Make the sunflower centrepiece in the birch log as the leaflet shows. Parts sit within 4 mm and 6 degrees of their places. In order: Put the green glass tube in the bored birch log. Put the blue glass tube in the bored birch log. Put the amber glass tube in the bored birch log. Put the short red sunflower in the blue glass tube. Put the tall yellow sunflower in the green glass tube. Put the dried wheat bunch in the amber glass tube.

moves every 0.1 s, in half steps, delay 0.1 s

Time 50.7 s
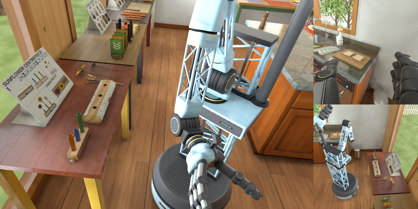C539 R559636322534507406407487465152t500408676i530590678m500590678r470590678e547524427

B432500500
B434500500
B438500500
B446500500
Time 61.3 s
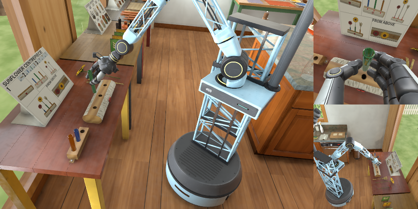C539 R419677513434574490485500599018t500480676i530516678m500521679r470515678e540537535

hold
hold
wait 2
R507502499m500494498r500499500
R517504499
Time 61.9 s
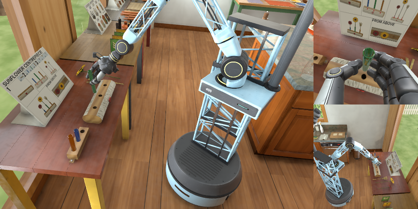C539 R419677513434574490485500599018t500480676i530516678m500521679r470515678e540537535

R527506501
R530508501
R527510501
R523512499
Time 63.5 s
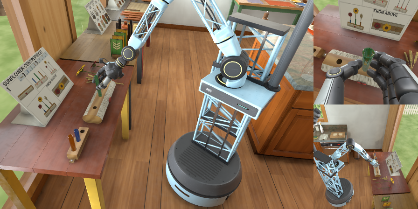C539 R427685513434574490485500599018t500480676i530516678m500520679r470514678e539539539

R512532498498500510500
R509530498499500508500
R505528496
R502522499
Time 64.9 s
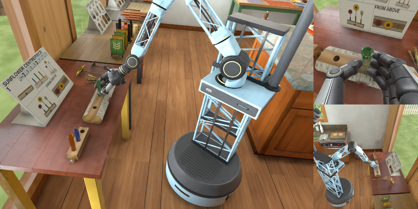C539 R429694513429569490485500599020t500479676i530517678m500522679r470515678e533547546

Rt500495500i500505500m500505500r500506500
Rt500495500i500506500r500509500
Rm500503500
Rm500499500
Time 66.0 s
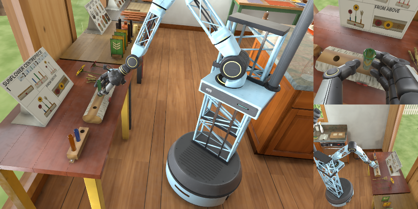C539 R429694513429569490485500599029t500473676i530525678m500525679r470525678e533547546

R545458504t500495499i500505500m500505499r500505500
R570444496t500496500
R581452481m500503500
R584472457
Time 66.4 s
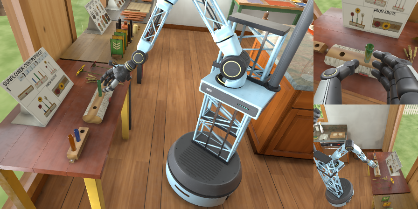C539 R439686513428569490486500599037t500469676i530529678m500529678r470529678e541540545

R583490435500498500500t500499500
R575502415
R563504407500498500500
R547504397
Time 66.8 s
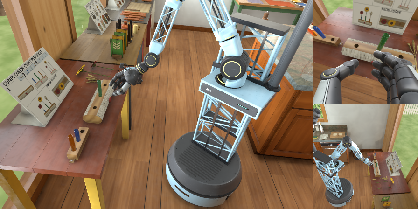C539 R457683497428569489484500599038t500468676i530530678m500530678r470529678e548531534

R529504392500496500500
R505506388
R486504391500496500500
R465504393500496500500
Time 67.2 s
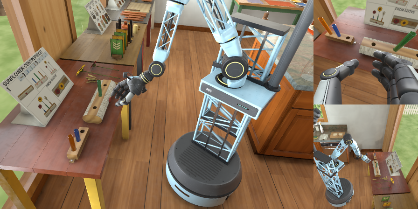C539 R459684475428569487482500598038t500468676i530530678m500530678r470529678e543532520

R452504399500494500500
R438504405
R431502412498496501500
R429502413498496501500
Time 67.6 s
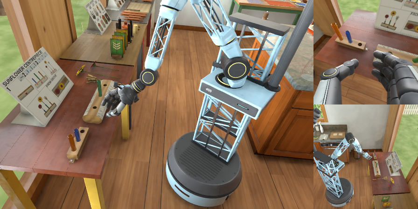C539 R448685455429569485479500598038t500468676i530530678m500530678r470529678e536537508

R428500415498494501500
R432500419
R438500427500496500500e472530458
R448502439500496500500e476526465
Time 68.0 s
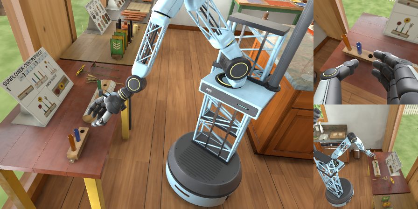C539 R436686440429569483477500597038t500468676i530530678m500530678r470529678e531541500

R460502453
R478500471
hold
R500498500
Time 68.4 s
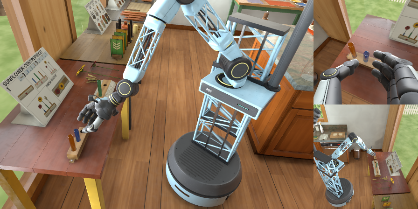C539 R429686432430569482475500597038t500468676i530530678m500530678r470529678e527546493

hold
hold
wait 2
R483518496t500503500i500497500m500497500r500497500
R467534492t500503499i500499500m500499500r500499500
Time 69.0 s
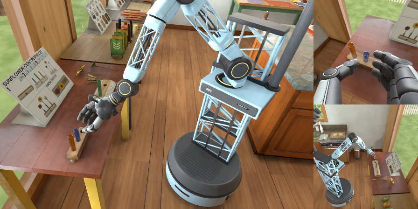C539 R429686432429569482475500597038t500468676i530530678m500530678r470529678e527546494

R460544490t500512497i500494499m500494499r500494499
R464536491t500502500i500498500m500498500r500498500
R471528493t500505499i500497499m500497499r500497499
R472524495t500511497i500493499m500493499r500493499
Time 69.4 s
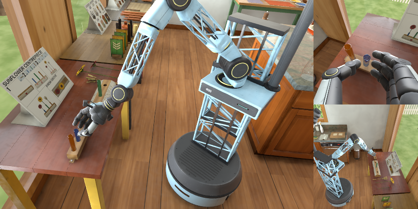C539 R422693430430569482475500597027t500475674i530526677m500526677r470525677e521553492

R483514496t500497501i500500501m500500501r500501501
R494504500i500502501r500502501
hold
Rm500502500
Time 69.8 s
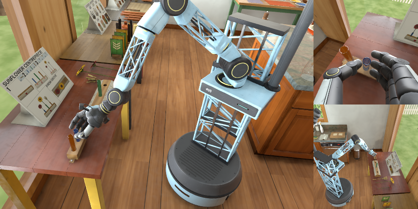C539 R418697429430569482475500597027t500474675i530525678m500525678r470525678e518557491

hold
Rt500503500i500496500m500496500r500497500
Rt500504500i500495500m500495500r500496500
Ri500495500m500495500r500496500
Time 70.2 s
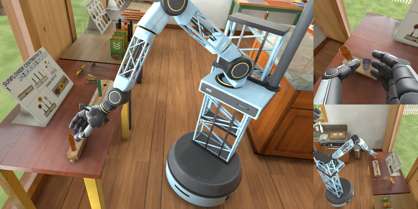C539 R418697429429569482475500597029t500473675i530525678m500525678r470525678e518557491

Rt500504500i500495500m500495500r500496500
Rt500504500i500496500m500496500r500496500
Rt500504500i500497500r500496500
Rt500501500i500500499m500499500r500501500
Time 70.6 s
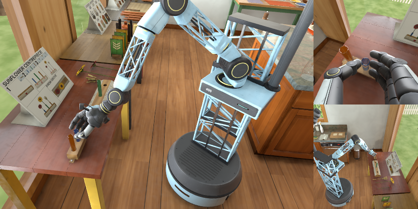C539 R418697429429569482475500597019t500477676i530518678m500520678r470519678e518557491

Rt500502499i500499500m500497499r500500499
R500490500
R502470499t500503499i500498500m500496499r500498500
R501446502
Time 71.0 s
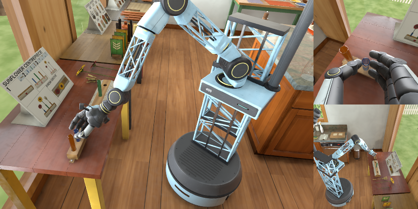C539 R418696429430569482475500597019t500478675i530518678m500520679r470519677e518556491

R503428503
R501426520m500496499
R500434550502500499500
R499454585502500496500
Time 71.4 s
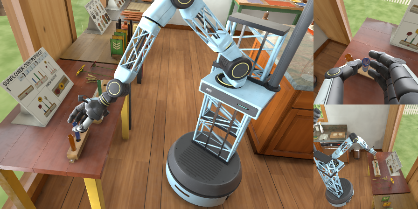C539 R418682432429568482475500597018t500478675i530516678m500520679r470517678e528545492

R500476605
R499492616500500494500
R499498619502500493500
R498496615
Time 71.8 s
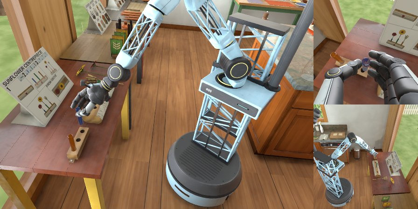C539 R418678450431570482475500597018t500478675i530516678m500520679r470517678e531541502

R501498609500498494500
R500498599500500494500
R500496584502500496500
R501498560
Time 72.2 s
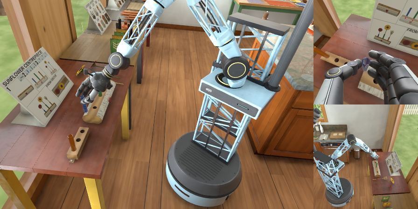C539 R418677474434573483475500597018t500478675i530516678m500520679r470517678e534539519

R499498545500500497500
R500500528
R500498513
R501500507
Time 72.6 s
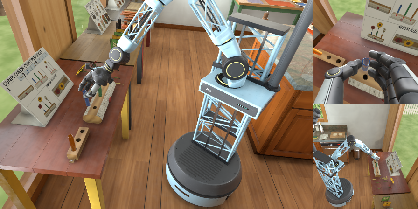C539 R418677482435574483475500597018t500478675i530516678m500520679r470517678e535539523

Rm500495498
hold
hold
hold
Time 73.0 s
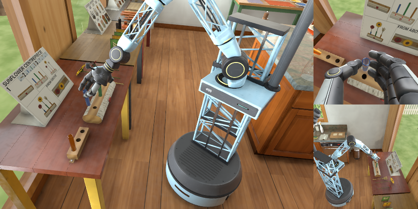C539 R418677483435574483475500597018t500478675i530516678m500519678r470517678e535539524

hold
hold
hold
R508500501
R515502503
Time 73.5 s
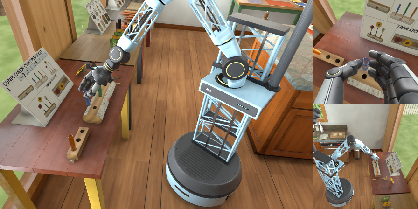C539 R418677483435574483475500597018t500478675i530516678m500519678r470517678e535539524

R525506505
R529510507
R528514505
R522514505
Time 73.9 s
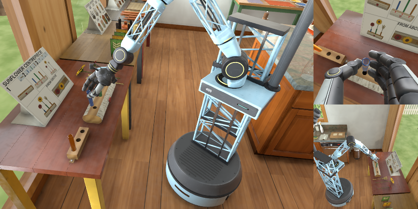C539 R423678484435574483475500597018t500478675i530516678m500519678r470517678e536538527

R515516503
R508518501
R503518500
R500520500
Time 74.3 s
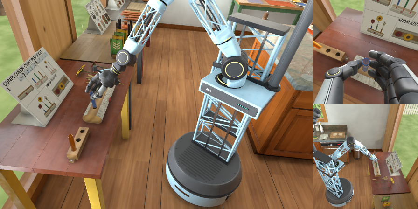C539 R425681485435574483475500597018t500478675i530516678m500519678r470517678e536539530

R500516500
R500514500
hold
hold
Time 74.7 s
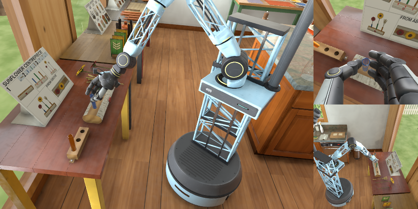C539 R425685485435574483475500597018t500478675i530516678m500519678r470517678e533542531

R500500500
hold
hold
R506514500500500506500
R508524501498500510500
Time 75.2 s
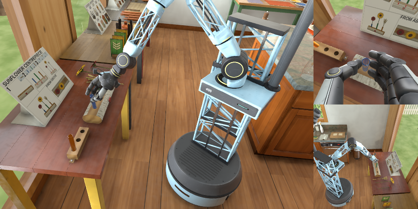C539 R425685485435574483475500597018t500478675i530516678m500519678r470517678e533542531

R508532501496500511500e478542561
R506528500498500510500e480540551
R504526499e482532534
R502522499e484522519
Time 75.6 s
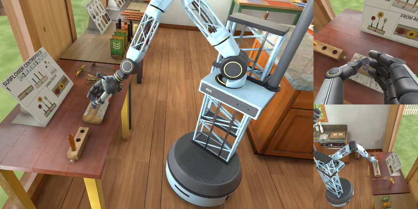C539 R427691485430569482475500597018t500478675i530516678m500519678r470517678e529549540

R500516500e489514509
R500512500e494508505
hold
hold
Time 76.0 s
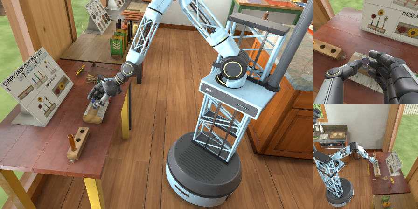C539 R427694485430569482475500597018t500478675i530516678m500519678r470517678e527552543

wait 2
Rt500501500m500498500
Rt500499500m500499500
Ri500501500m500501500r500501500
Rt500499500
Rt500499500i500502500m500501500r500502500
Rt500498500i500502500m500501500r500502500
Rt500496500i500505500m500504500r500504500
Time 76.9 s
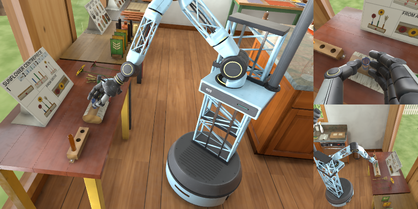C539 R427694485430569482475500597021t500477676i530518678m500521678r470519678e527552543

Rt500497500i500504500r500504500
Ri500505500r500504500
Ri500504500r500503500
hold
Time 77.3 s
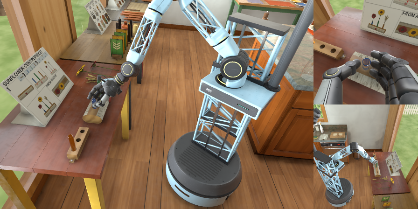C539 R427694485430569482475500597028t500474676i530523678m500524678r470523678e527552543

Rt500499500
hold
hold
R519480504t500496500i500504500m500504499r500504500
R541460508t500495500i500505500m500505499r500505500
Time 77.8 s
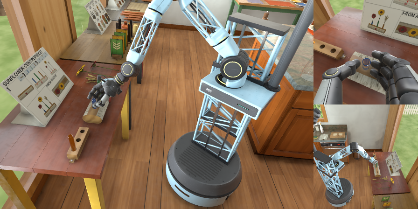C539 R428693485430569482475500597030t500472676i530525678m500525678r470525678e528551543

R554440499
R549440480
R525454442
R500470411500502500500
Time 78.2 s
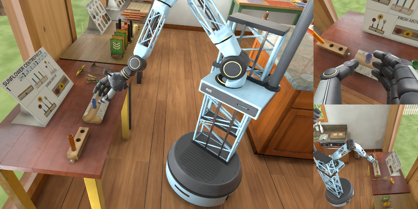C539 R437682481430569482475500597038t500468676i530530678m500529678r470529678e537540538

R485486392500504500500
R484494391500506500500
R486498391500506500500
R486502391500506500500
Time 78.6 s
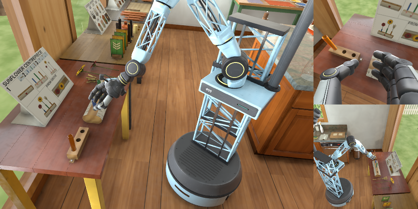C539 R434680460429569484478500598038t500468676i530530678m500529678r470529678e533540519

R484508391500506500500
R485510392501506502500e471524420
R486514394501506502500
R486516397500506500500
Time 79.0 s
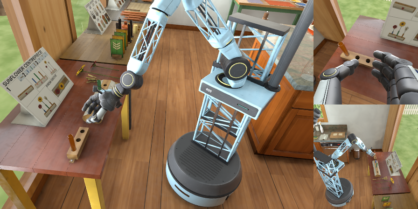C539 R431682440428569487482500598038t500468676i530530678m500529678r470529678e530542506

R487516404500506500500
R490514411
R492512426500504503500
R492512441500504503500
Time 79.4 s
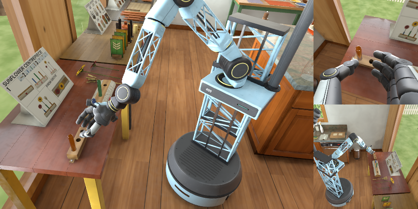C539 R429685421428569489485500599038t500468676i530530678m500529678r470529678e525549491

R494506465
hold
R500498500
hold
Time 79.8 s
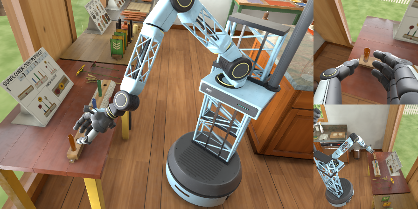C539 R428686415427568491487500599038t500468676i530530678m500529678r470529678e523552485

hold
R482516500t500503500i500497500m500498500r500497500
R465532498t500503499i500499500m500499500r500499500
R455544496t500512497i500494499m500495499r500494499
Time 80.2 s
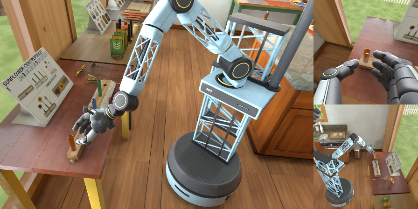C539 R425689415427568491487500599036t500470676i530528678m500528677r470528678e520555485

R461538497t500502500i500498500m500499500r500498500
R468530496t500504500i500498500m500498500r500498500e472536500
R472524498t500511497i500494499m500494499r500494499
R483516499t500498501i500501501m500501501r500501501
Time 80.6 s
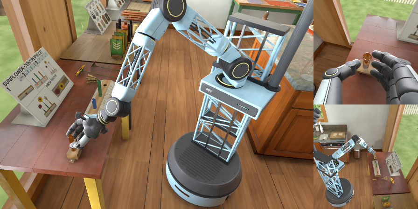C539 R418696414427568491487500599025t500477674i530525677m500525677r470524677e515563484

Ri500501501m500501501r500502501
Ri500503501m500502501
hold
hold
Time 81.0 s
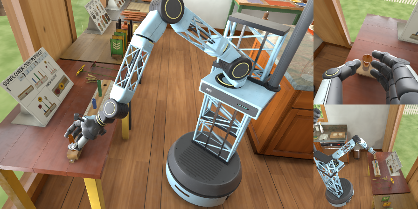C539 R417697414427568490487500599029t500473676i530525678m500526678r470526678e514564484

hold
hold
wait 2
Rt500503500i500496500m500497500r500496500
Rt500505500i500495500m500495500r500495500
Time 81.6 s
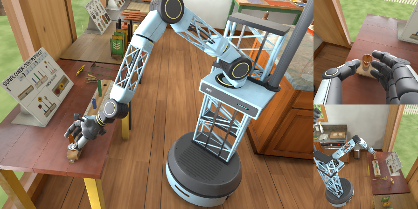C539 R417697414427568490487500599030t500473676i530526678m500526678r470526678e514564484

Ri500495500r500495500
Rt500505500i500495500m500495500r500495500
Rt500504500i500495500m500495500r500496500
Rt500502499i500498499m500499499r500498499
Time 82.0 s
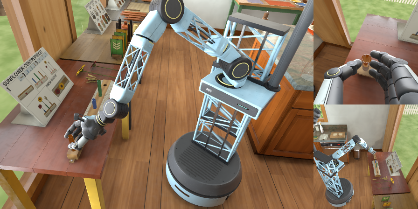C539 R417697414427568490487500599021t500477676i530520678m500521678r470520678e514564484

Rt500503499i500499499m500499499r500499499
hold
R500488500t500504499i500499500m500496499r500499500
R500470500t500503499
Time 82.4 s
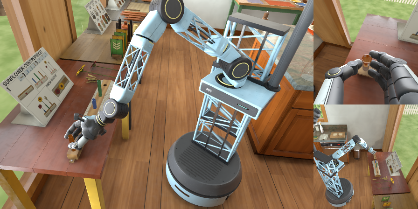C539 R417697414427568490487500599019t500479675i530518677m500521678r470518677e514564484

R501446502
R504426505r500499500
R511422522499502498500
R523434552
